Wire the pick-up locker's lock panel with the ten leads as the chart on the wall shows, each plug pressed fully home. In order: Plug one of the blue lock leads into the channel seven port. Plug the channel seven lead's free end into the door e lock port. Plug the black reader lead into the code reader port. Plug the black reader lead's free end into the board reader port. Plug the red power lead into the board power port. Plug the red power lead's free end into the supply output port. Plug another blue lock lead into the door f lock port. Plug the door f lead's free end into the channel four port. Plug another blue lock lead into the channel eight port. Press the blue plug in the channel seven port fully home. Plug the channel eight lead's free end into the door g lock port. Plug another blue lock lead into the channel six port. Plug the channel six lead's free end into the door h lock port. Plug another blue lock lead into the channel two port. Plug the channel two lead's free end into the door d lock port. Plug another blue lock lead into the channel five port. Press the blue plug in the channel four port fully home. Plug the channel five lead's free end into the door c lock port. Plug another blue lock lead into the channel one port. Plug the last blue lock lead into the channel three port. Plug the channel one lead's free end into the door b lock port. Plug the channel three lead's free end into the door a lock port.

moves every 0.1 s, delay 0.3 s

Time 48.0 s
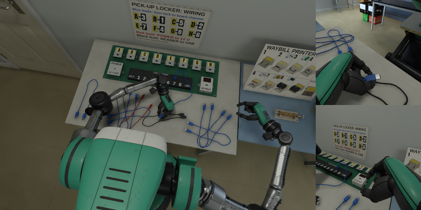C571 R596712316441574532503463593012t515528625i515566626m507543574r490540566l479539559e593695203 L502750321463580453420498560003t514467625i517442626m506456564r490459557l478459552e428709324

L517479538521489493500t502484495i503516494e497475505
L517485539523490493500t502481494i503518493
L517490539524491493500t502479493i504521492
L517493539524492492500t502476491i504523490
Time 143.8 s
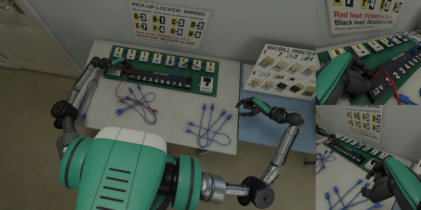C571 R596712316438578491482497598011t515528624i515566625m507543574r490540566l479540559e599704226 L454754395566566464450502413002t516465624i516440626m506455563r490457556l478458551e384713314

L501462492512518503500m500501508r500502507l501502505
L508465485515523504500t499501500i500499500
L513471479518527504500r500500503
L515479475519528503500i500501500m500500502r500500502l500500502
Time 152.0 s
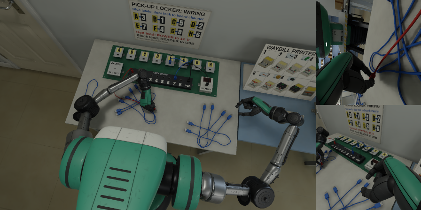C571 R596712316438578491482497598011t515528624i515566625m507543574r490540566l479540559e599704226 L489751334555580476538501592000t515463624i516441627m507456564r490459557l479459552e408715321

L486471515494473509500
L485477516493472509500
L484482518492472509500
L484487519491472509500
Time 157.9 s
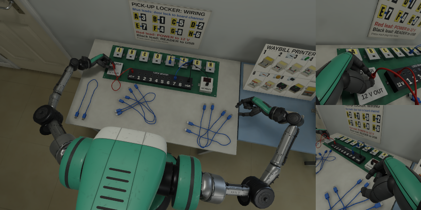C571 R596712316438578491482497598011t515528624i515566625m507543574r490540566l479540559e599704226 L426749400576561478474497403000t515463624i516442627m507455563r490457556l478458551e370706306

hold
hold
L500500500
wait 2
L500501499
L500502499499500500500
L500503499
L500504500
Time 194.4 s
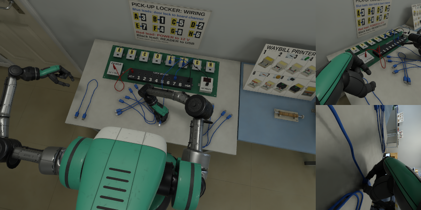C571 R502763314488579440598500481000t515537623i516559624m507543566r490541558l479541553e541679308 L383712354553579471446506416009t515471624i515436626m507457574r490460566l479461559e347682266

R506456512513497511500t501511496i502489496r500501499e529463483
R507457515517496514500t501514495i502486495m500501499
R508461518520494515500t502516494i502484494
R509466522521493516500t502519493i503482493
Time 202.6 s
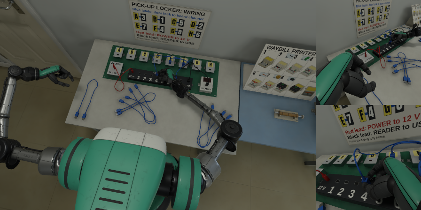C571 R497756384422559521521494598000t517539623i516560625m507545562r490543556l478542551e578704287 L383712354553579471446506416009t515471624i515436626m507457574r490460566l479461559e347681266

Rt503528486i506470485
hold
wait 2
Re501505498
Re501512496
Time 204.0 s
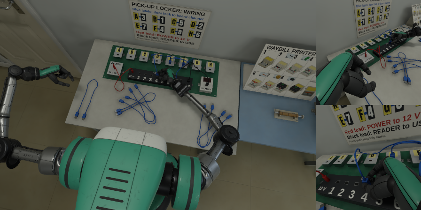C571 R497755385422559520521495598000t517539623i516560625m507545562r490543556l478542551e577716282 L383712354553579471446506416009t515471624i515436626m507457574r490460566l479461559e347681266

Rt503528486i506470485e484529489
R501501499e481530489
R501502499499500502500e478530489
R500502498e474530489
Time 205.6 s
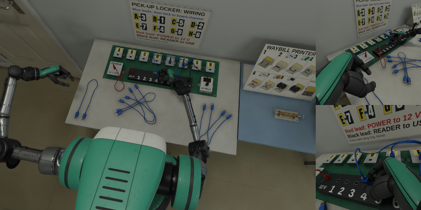C571 R498754384422559520521495598003t517536623i515564626m507545562r490543556l478542551e552746271 L383712354554579471446506416009t515471624i515436626m507457574r490460566l479461559e347681266

R535456478503494486500t499496501i500499500m500499506r500497503l501497503
R536464473503492483500t499496501m499500507r500498506l500498505
R539474469504492481500t499497501r500499504
R541483467504491479500i499500500m500500502r500500503l500500502
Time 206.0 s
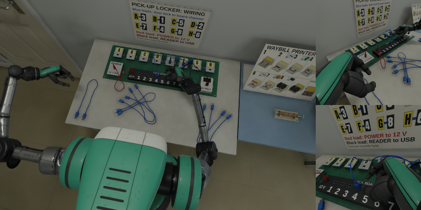C571 R511740379427566519516490598006t517533623i516565625m507544564r490542557l478541551e561742270 L384712354553580471446506416009t515471624i515436626m507457574r490460566l479461559e347681266

R542488467504491478500m500500502r500500502l500500502
R541491468504490478500m500500502r500500502
R540494468504490477500m500500502r500500502
R539496469504490476500m500500502r500500502l501500502
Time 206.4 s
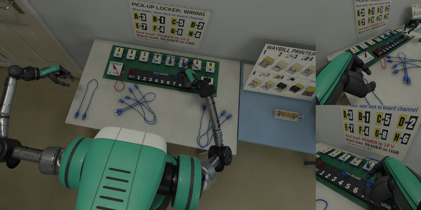C571 R528731367447583516502482598009t516530624i515564625m506544570r490540562l478539556e575735264 L383712354553579471446506416009t515471624i515436626m507457574r490460566l479461559e347681266

R539497469505490476500m500500502r500500502
R539499468505490477500m500500502r500500502
R540500468504491477500m500500502l500500501
R540501468504491476500
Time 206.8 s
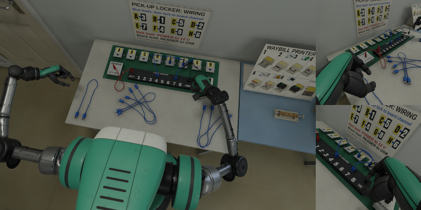C571 R548729352478596518479478595009t516529624i515565625m507544572r490540565l479539558e590723249 L383712354554579471446506416009t515471624i515436626m507457574r490460566l479461559e347681266

R539502468504490476500e506485459
R539504467504490477500e494505461
R540507466503491478500
R542509466503492479500
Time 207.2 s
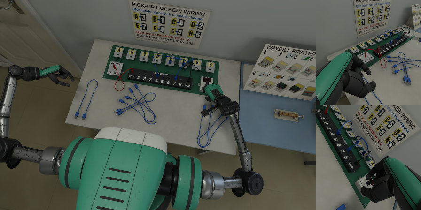C571 R566730340508597524460481590009t516529624i515565625m507543574r490540566l479539559e596714231 L383712354554579471446506416009t515471624i515436626m507457574r490460566l479461559e347681266

R543514465503493479500
R541522467503493481500
R537531472502494483500
R529536480501495487500
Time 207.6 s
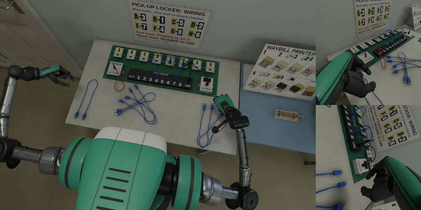C571 R583733327532589532445490583009t516529624i515565625m507543574r490540566l479539559e588723216 L383712354553579471446506416009t515471624i515436626m507457574r490460566l479461559e347681266

R522536488501497490500
R515531496
R509525502500500498500
R505515503
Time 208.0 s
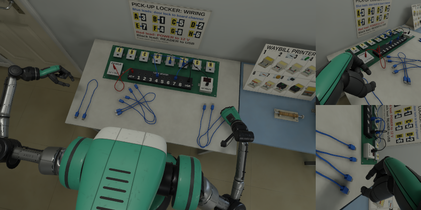C571 R597746318546580538438499578009t516529624i515565625m507543574r490540566l479539559e578730204 L383712354553579471446506416009t515471624i515436626m507457574r490460566l479461559e347681266

hold
hold
hold
hold
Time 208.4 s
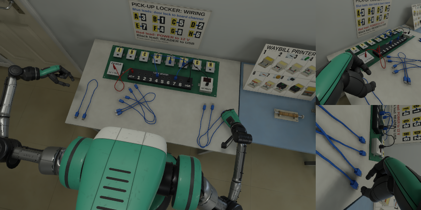C571 R599753319548579538438500578009t516529624i515565625m507543574r490540566l479539559e577731204 L383712354553580471446506416009t515471624i515436626m507457574r490460566l479461559e347681266

R501505501500499500500t499497500i500503500
R503510502t499494500i500505500
R505515502500499500500
R506517502500499500500t500497500
R506517503
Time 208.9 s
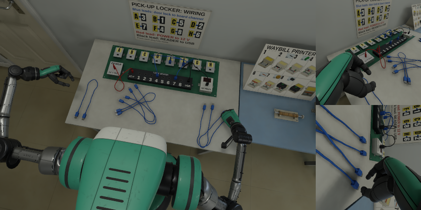C571 R600754319547579538437500578011t515528624i515566625m507543574r490540566l479539559e576731204 L383712354553580471446506416009t515471624i515436626m507457574r490460566l479461559e347681266

R505514503
R503511503
R502508502
R502505501
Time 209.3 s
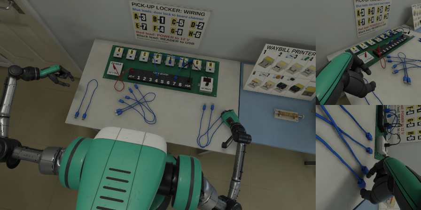C571 R602761321547579539436500577017t515524624i515569625m507544574r490540566l479539559e576732205 L383712354553580471446506416009t515471624i515436626m507457574r490460566l479461559e347681266

hold
hold
hold
Rt501505500i500496500
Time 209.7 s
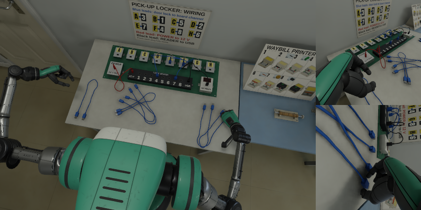C571 R603763321547579539436500577017t514524624i515570625m507544574r490540566l479539559e576732205 L383712354553579471446506416009t515471624i515436626m507457574r490460566l479461559e347681266

hold
Rt501505500
Rt501505500i500495500
hold
Rt501504500i500495500
Rt501504500i501493500
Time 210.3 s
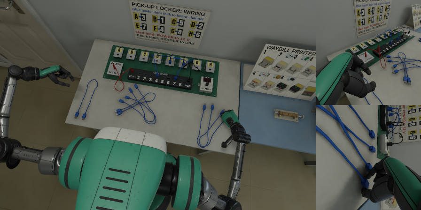C571 R603763321547579539436500577012t514528624i515568625m507543574r490540566l479539559e576732205 L383712354553579471446506416009t515471624i515436626m507457574r490460566l479461559e347681266

Rt501505500
Ri501492499
R501503499499500500500t500504500i501490499
Rt500505500
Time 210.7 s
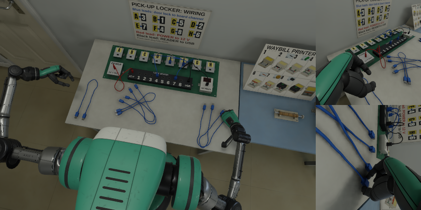C571 R603763321547579540436499577006t515533624i515565626m507543574r490540566l479539559e576732205 L383712354553579471446506416009t515471624i515436626m507457574r490460566l479461559e347681266

Rt501505498i502491497
Rt502515494i503482493m500500498r500500498l500500498
Rt503523490i505474489m500500497r500500497l501500497
Rt503525489i505473488
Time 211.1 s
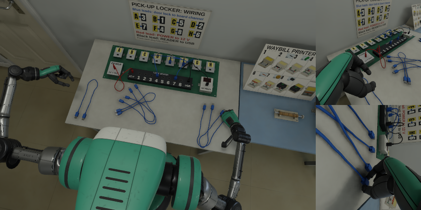C571 R603763321547579540436499577003t515535625i515563627m507543574r490540566l479539559e576732205 L383712354553579471446506416009t515471624i515436626m507457574r490460566l479461559e347681266

Rm500500497r500500497l501501497
Rt502523490m500500497r500500497
Ri505472488m500500497l500500498
Rm500500497r500500497l500500498
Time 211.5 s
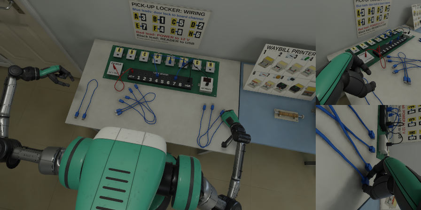C571 R603763321547579540436499577001t515537624i515562626m507544571r491540563l479539556e576732205 L383712354553579471446506416009t515471624i515436626m507457574r490460566l479461559e347681266

Re496506502
Rt503522491m500500497r499501497l500501498e486518507
R500504499e477527513
Rm500500497l500501498e473530517
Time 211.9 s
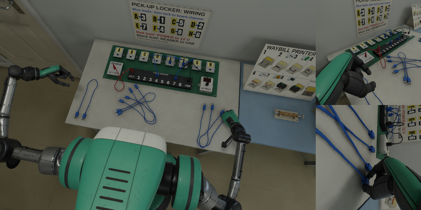C571 R603763321547579540436499577001t515537624i516562626m507544568r491540560l479540554e576732205 L383712354553579471446506416009t515471624i515436626m507457574r490460566l479461559e347681266

Re472529519
R499503499m500501498r500501499l500501499e473526521
R499493499e485515516
R498480500498499500500e501503510
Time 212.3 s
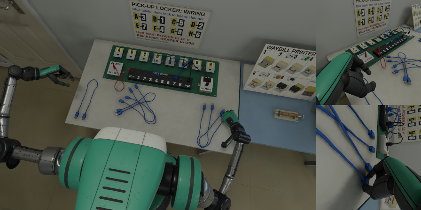C571 R603762321547578540436499577001t515537624i515562626m507544564r490541557l478541551e566744212 L383712354553579471446506416009t515471624i515436626m507457574r490460566l479461559e347681266

R497468503497495497500t502521492i504475490m500500499r500501499
R493463505495491493500t501513496i502482494
R490463508493486488500t501509497i502486496r500501499
R487465510490482484500t501510497
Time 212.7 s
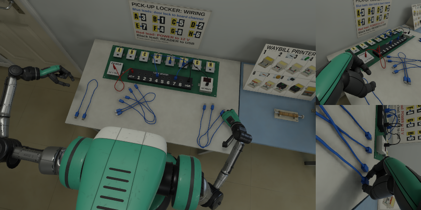C571 R602756322548579539434502575001t515537624i516561626m507545563r490542556l478542551e565746217 L383712354553580471446506416009t515471624i515436626m507457574r490460566l479461559e347681266

R486469512488480482500t502513496i503486495
R484472512488478481500t502516495i503483494
R482477514488477481500t502518493i503481492
R481481515488477481500t502521492i503479492
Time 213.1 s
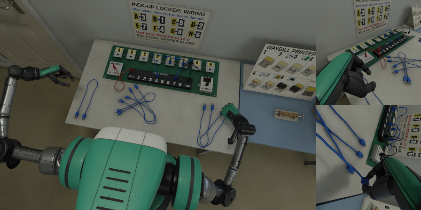C571 R597741326554573541422526556003t515535624i516561626m507545563r490543556l478542551e580736223 L383712354553580471446506416009t515471624i515436626m507457574r490460566l479461559e347681266

R480485516488478481500t503523490i504477490e526462526
R479489516488477481500t503525489i505475489e521464528
R479492516488477481500e514472532
R480494515487477481500t503524490i505474489e505486536
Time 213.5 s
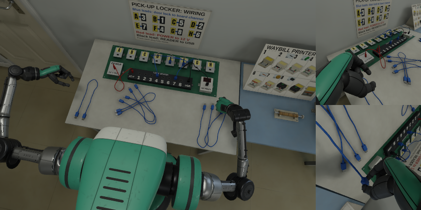C571 R591734331559566547420553528002t515535624i516560626m507545563r490543556l478542551e590725229 L383712354553580471446506416009t515471624i515436626m507457574r490460566l479461559e347681266

R480495516487477481500e497498540
R479497516487476481500e492503540
R479499515488476481500
R479498515488476480500e492495534
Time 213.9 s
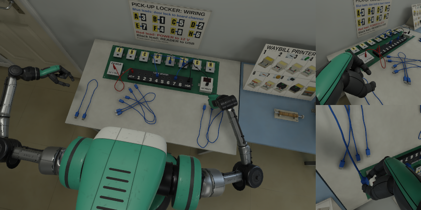C571 R583731337560558555435576492002t515536624i515560626m507545563r490543556l478542551e596713243 L383712354553580471446506416009t515471624i515436626m507457574r490460566l479461559e347682266

R480499515488477480500e494488532
R480499516487477480500e496482530
R480500515487477480500e495478529
R481500515487477480500e494479527
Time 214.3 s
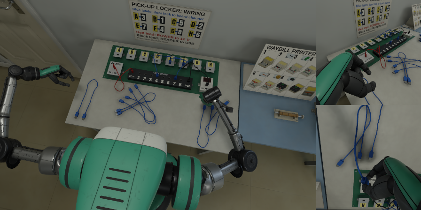C571 R574730344555552565467586460002t516536624i515561626m507545563r490543556l478542551e593713258 L383712354553580471446506416009t515471624i515436626m507457574r490460566l479461559e347681266

R481501515488477480500e492480526
R480501516487477480500e491478525
R480501516487477480500e490473525
R479501516487477480500e488471525
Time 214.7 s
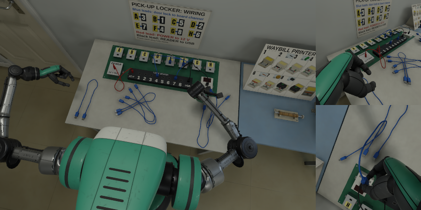C571 R565730351546549574514579440002t516536624i515561626m507545563r490543556l478542551e590703273 L383712354553580471446506416009t515471624i515436626m507457574r490460566l479461559e347682266

R479503516488477481500e486471524
R479502517488477481500e484469523
R478504518488478481500e479467524
R477505519488478481500e475467524
